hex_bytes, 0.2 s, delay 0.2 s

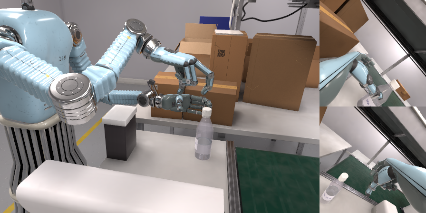R 102 245 703, 14 99 -7, 94 -16 -31, 58, tips 16 52 128, 25 127 127, 7 127 127, -9 63 71, -21 60 63. L 149 383 880, 26 0 -96, -96 0 -26, 105, tips 16 -28 127, 25 -150 127, 7 -150 127, -11 -150 123, -27 -153 106. Camera 542, 1 40 92, 100 -2 0

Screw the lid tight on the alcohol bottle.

done
